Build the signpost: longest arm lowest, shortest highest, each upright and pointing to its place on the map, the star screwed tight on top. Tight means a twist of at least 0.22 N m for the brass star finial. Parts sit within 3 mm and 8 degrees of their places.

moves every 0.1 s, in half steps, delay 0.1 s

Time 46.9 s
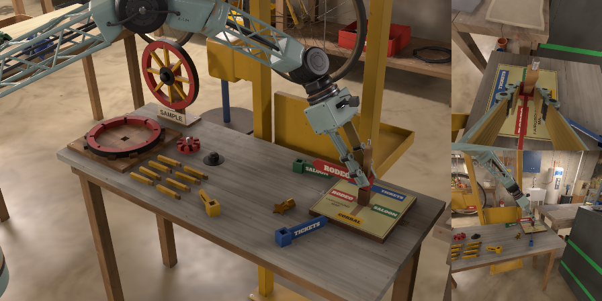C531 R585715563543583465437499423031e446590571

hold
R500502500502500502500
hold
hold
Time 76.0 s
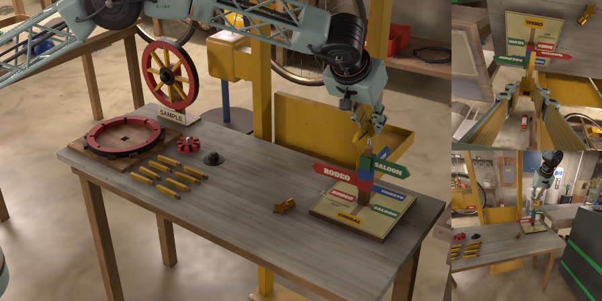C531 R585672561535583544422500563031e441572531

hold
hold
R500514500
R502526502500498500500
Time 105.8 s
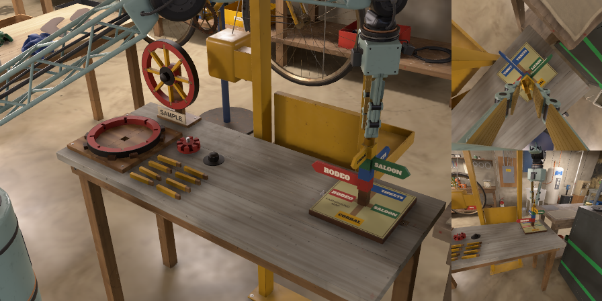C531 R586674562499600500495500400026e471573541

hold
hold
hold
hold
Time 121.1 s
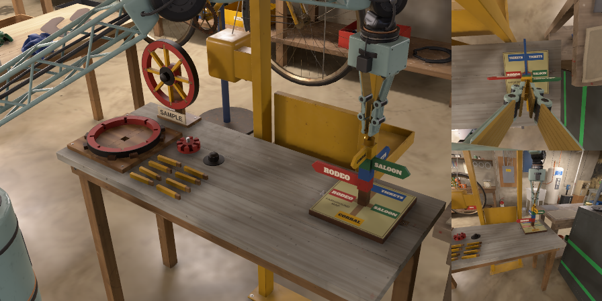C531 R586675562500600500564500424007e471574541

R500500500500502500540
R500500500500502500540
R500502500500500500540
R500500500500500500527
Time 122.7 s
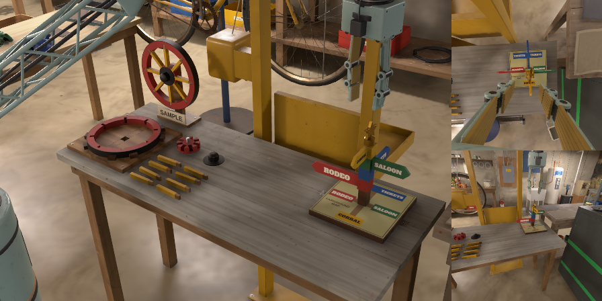C531 R580650561500600500564500423061e463560540

R480478496
R490490498
hold
hold
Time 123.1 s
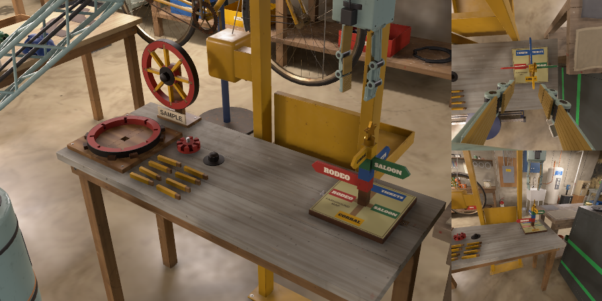C531 R575644560500600500564500423061e458553539

hold
hold
hold
hold
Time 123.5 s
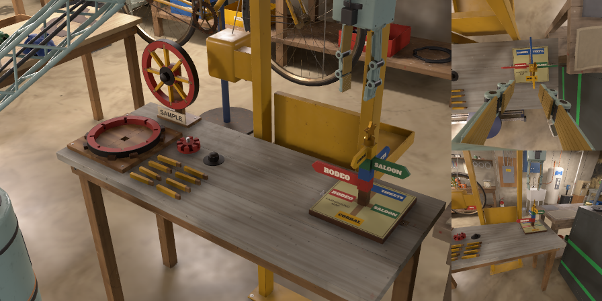C531 R575645560500600500564500423061e459553539

hold
hold
hold
hold
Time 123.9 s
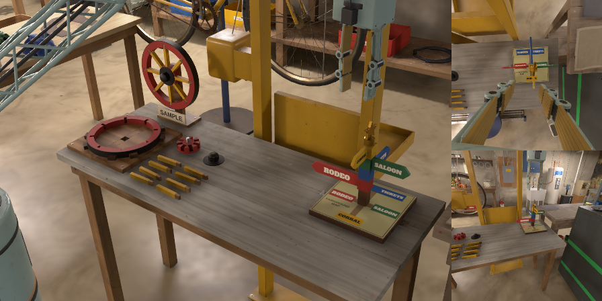C531 R575645560500600500564500423061e459554539

hold
hold
hold
hold
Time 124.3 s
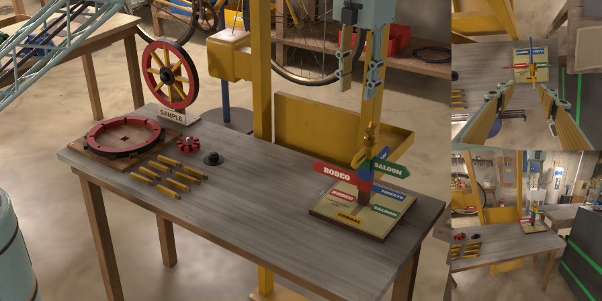C531 R575645560500600500564500423061e459554539

done
